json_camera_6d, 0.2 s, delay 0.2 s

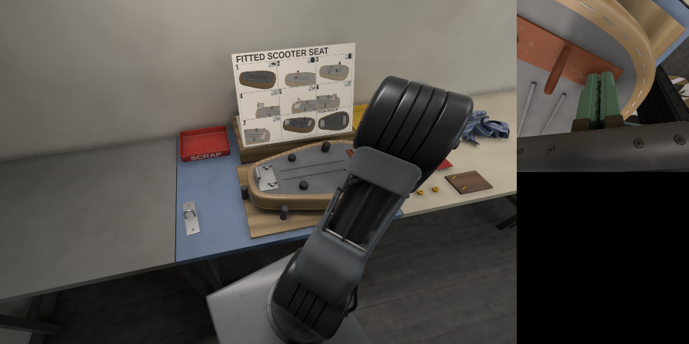R 342 -15 708, 0 65 76, 80 45 -38, 2. Base. Camera 647, 0 -64 -77
{"arm": {"position": [0.342, -0.015, 0.708], "rotation": [0.594, -0.614, 0.519, 0.804, 0.455, -0.383], "gripper": 0.002}, "base": [0.000, 0.000, 0.000]}

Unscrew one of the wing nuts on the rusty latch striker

{"arm": {"position": [0.341, -0.015, 0.708], "rotation": [-0.259, -0.738, 0.623, 0.966, -0.199, 0.166], "gripper": 0.000}, "base": [0.000, 0.000, 0.000]}
